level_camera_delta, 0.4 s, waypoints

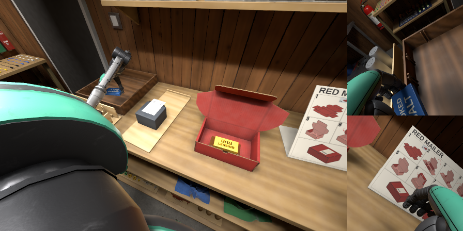R 479 398 82, 11 96 27, 37 -29 88, 72, tips 15 3 125, 21 90 126, 4 90 125, -12 91 122, -28 92 108. L -335 413 636, -3 100 1, 99 3 -14, 81, tips 16 0 125, 21 -96 126, 4 -96 125, -13 -95 122, -27 -92 108. Base. Head 40 42. Camera 1406, -2 69 72, 100 2 0

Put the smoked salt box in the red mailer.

R500500500500500500501t500500500i500500500r500500500l500499501 L500499500500500500485t499489501i500504501m501504500r499503501l499498499 B514487613 E499500
